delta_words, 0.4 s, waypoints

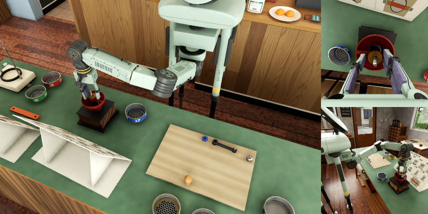R -339 841 858, 0 100 0, -97 0 24, 46. Base. Camera 1812, -2 74 68, 100 2 0

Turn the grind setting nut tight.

R up 1 away 1 ccw 52 B500500500
